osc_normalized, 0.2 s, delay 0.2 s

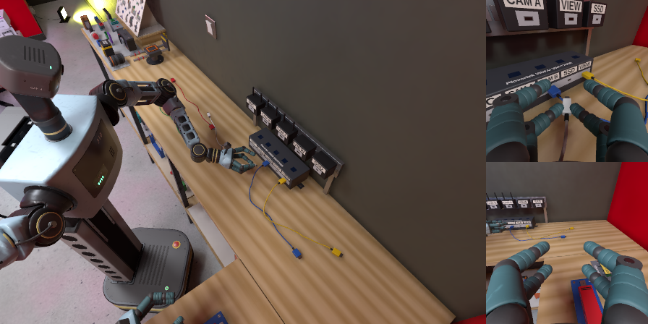R 396 -362 1075, 83 52 -21, 53 -85 0, 44, tips 19 -30 131, 19 30 131, -19 29 131, -19 -30 131. L 560 236 926, 98 1 -21, 1 -100 0, 42, tips 19 29 131, 19 -29 131, -19 -11 129, -19 11 129. Base. Camera 580 -488 1852, -5 62 -79, 100 7 0

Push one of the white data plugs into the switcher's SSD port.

[0.000, 0.000, 0.000, 0.000, 0.000, 0.000, 0.22, 0.000, 0.000, 0.000, 0.000, 0.000, 0.000, 0.000, 0.000, 0.000, 0.000, 0.000, 0.000, 0.081, -0.075, -0.017, -0.002, 0.001, 0.213, 0.24, 0.000, 0.000, 0.000, 0.000, 0.000, 0.000, 0.000, 0.000, 0.000, 0.000, 0.000, 0.000, 0.000, 0.000, 0.000]
